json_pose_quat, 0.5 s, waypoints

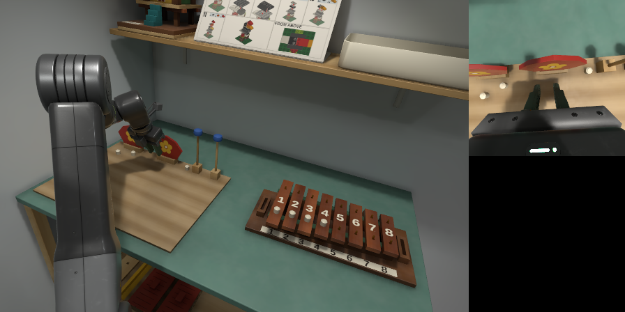R 637 319 72, 41 0 -91, 0 -100 0, 26. Base. Camera -81 -255 606, 80 30 -51, 40 -91 9
{"arm": {"position": [0.637, 0.319, 0.072], "rotation": [0.001, 0.978, -0.001, 0.211], "gripper": 0.026}, "base": [0.000, 0.000, 0.000]}

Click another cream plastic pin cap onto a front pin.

{"arm": {"position": [0.652, 0.430, 0.054], "rotation": [-0.001, 0.970, -0.004, 0.243]}}
